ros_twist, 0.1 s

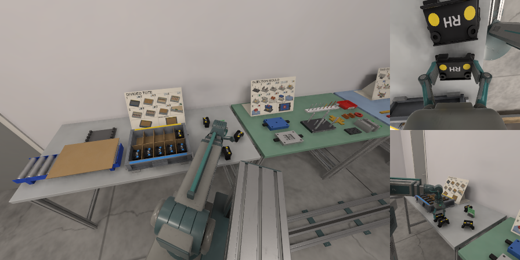R 38 -485 38, 0 0 -100, -41 91 0, 69. Base. Camera -19 93 799, 23 -67 -70, -95 -32 0

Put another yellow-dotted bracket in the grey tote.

twist: {linear: {x: 0.000, y: -0.001, z: 0.038}, angular: {x: 0.00, y: 0.00, z: 0.00}}
gripper: {position: 0.058}
cmd_vel: {linear: {x: 0.000, y: 0.000}, angular: {z: 0.00}}
